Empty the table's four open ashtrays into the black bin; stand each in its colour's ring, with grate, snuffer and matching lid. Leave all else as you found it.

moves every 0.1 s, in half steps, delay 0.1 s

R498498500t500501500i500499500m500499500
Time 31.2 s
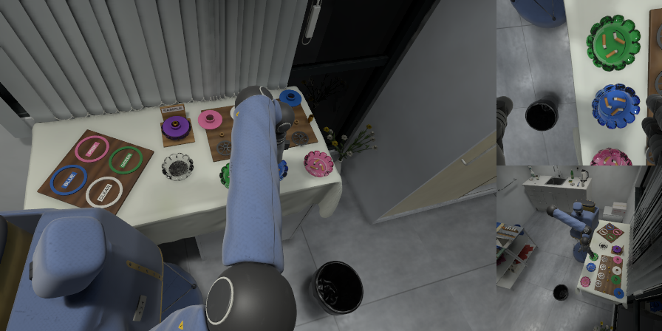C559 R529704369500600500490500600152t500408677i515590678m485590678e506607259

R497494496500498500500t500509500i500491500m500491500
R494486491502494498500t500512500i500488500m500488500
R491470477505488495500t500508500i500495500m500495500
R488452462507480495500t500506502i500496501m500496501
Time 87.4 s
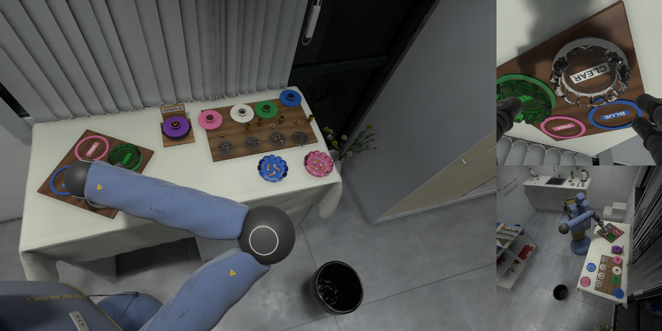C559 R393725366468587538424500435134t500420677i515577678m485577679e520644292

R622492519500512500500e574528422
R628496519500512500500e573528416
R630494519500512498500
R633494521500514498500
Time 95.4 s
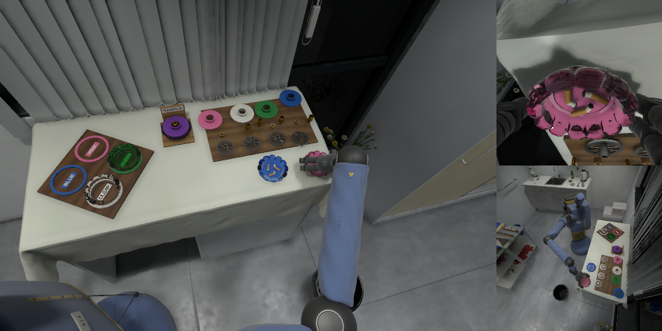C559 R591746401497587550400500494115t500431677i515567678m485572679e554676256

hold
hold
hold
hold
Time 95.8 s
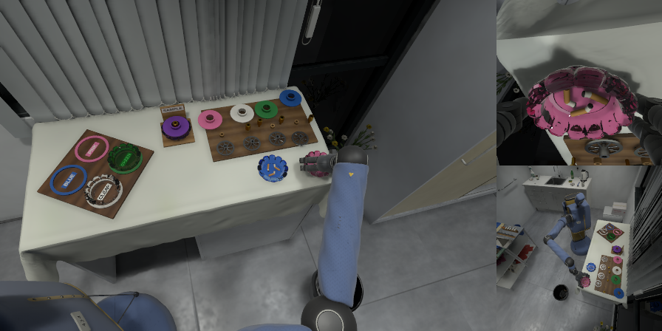C559 R591746401497587550400500494114t500432678i515566678m485571679e554676256

hold
hold
hold
hold
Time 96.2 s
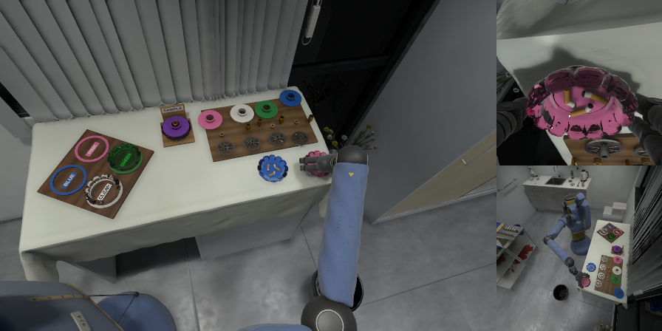C559 R591746401497587550400500494114t500432678i515566678m485571679e554676256

hold
R498490498
R498480498
R498462498
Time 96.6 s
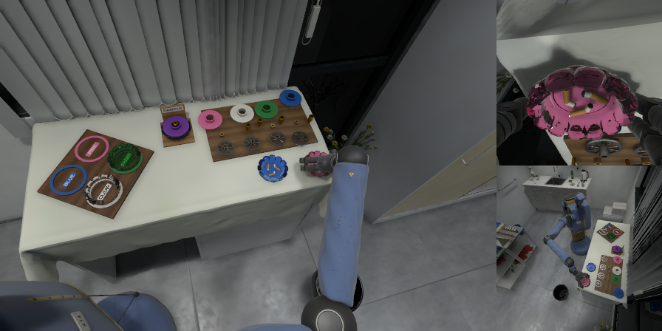C559 R591745401497587550400500494114t500432678i515566678m485571679e554676256

R497444495
R497434486
R498436482500500500500
R501450484
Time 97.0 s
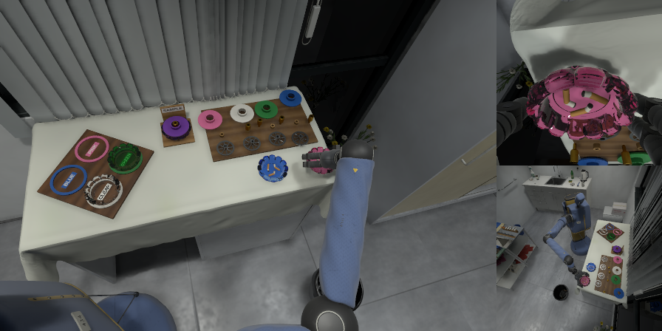C559 R591733399497587550400500494114t500432678i515566678m485571679e553671255

R500468488
R499482494
hold
R498494498
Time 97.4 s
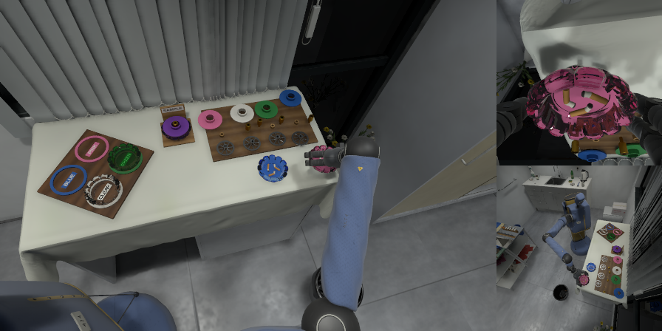C559 R592730398497587550400500494114t500432678i515566678m485571679e552669254

hold
hold
hold
hold
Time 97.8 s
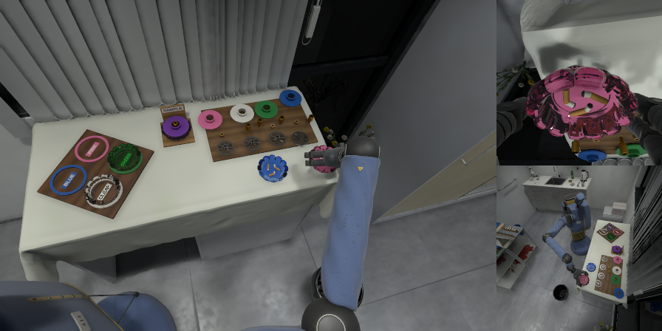C559 R592730397497587550400500494114t500432678i515566678m485571679e552669254

hold
hold
hold
hold
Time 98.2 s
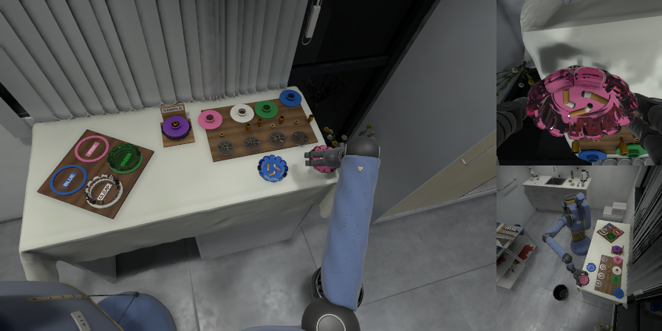C559 R592730397497587550400500494114t500432678i515566678m485571679e552669254

hold
hold
hold
hold
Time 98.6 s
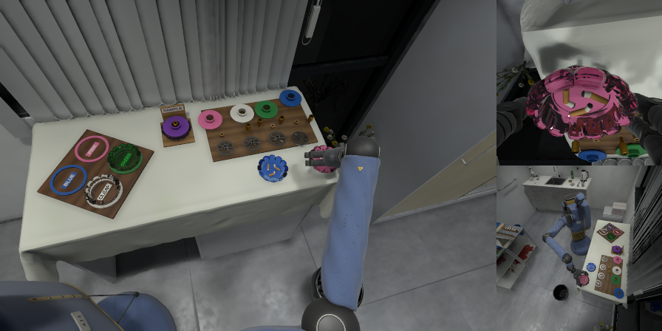C559 R592730397497587550400500494114t500432678i515566678m485571679e552669254

hold
hold
hold
hold
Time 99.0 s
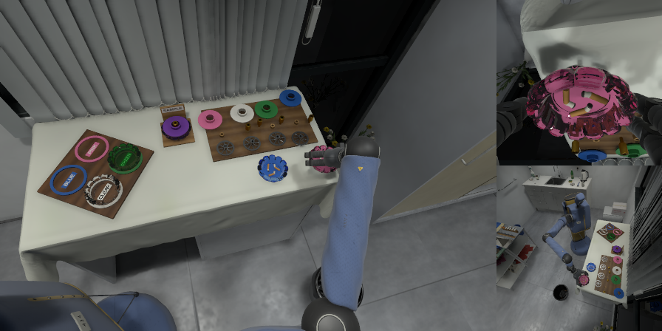C559 R592730397497587550400500494114t500432678i515566678m485571679e552669254

hold
hold
hold
hold
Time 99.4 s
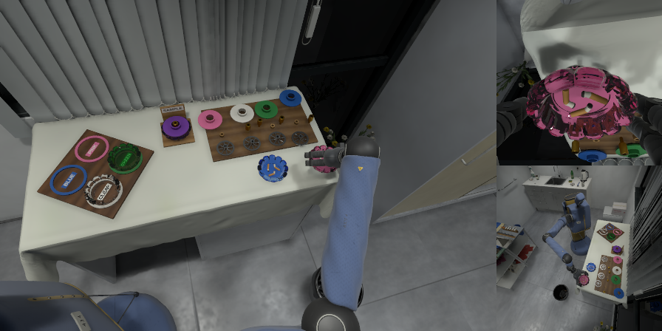C559 R592730397497587550400500494114t500432678i515566678m485571679e552669254

hold
hold
hold
hold
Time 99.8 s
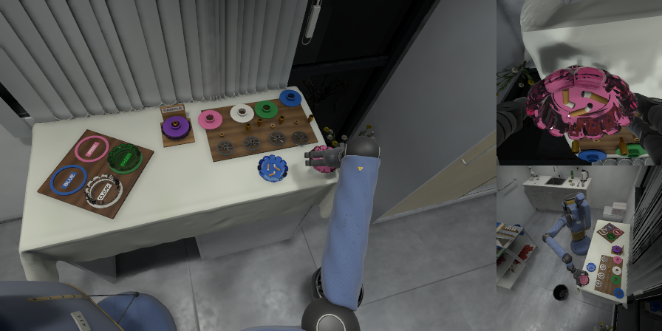C559 R592730397497587550400500494114t500432678i515566678m485571679e552669254

hold
hold
hold
hold
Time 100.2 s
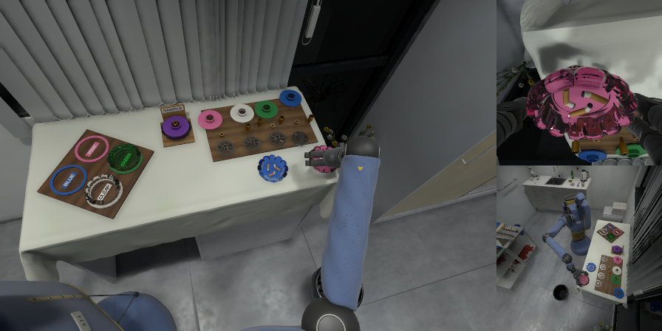C559 R592730397497587550400500494114t500432678i515566678m485571679e552669254

hold
hold
hold
hold
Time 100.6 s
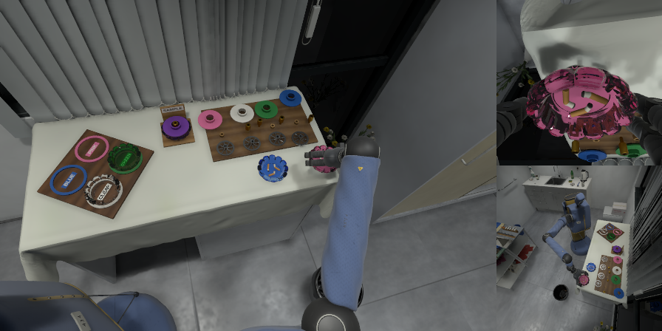C559 R592730397497587550400500494114t500432678i515566678m485571679e552669254

R498494498
R506494491500502500500
R516496478500506500500
R537500458500512500500e511506471
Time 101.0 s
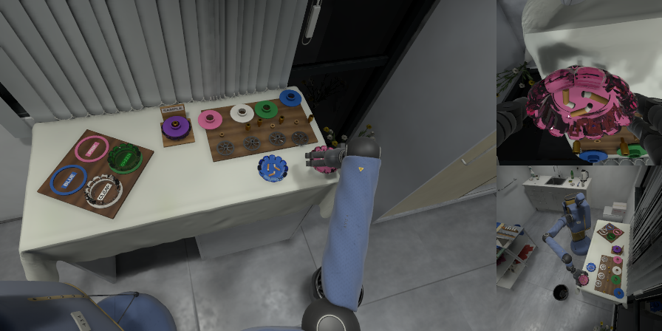C559 R594730396498587550400500496114t500432678i515566678m485571679e553670252

R555502440500518500500e514508456
R576506422500522500500e518516445
R588510409500526500500e518522439
R595514402500528500500e518522437
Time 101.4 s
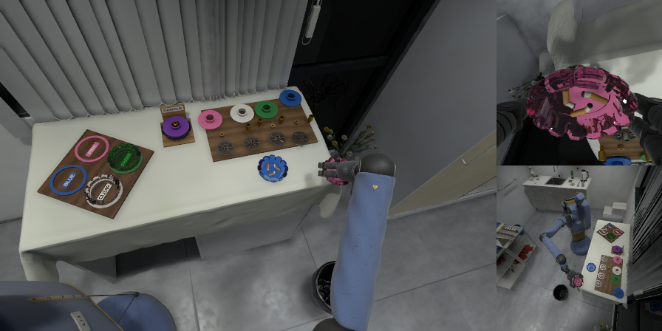C559 R609733380505587550401500511114t500432678i515566678m485571679e556672240

R592520400500526498500e518528437
R583536404499520496500e517530440
R573556406496514493500e515534440
R561578408494508491500e515544440
